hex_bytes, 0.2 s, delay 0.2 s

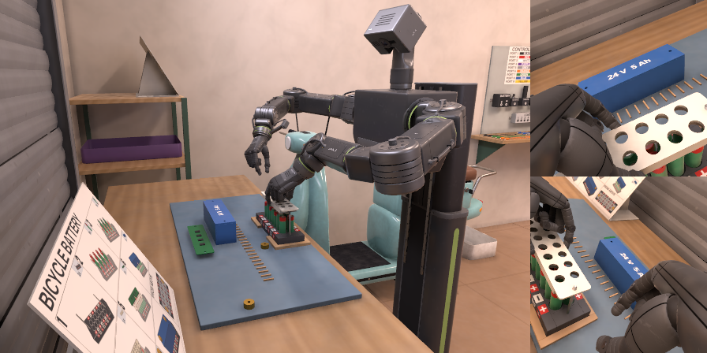R -9 305 1219, 24 95 -21, -65 -1 -76, 14, tips 13 21 104, 13 58 106, 5 37 62, -8 34 55, -18 33 50. L 35 352 1054, -11 92 39, 95 -1 30, 28, tips 12 -11 105, 12 -65 105, 5 -37 53, -9 -36 47, -18 -35 43. Base. Camera 461, 0 26 97, 100 1 0

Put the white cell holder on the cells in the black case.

8078B07D87C97AF8A1C467FE7C67FF7F48427F48008008008008008008008008007EB80383C800800800D5D800800800800800800800800800800800800800800800800800800
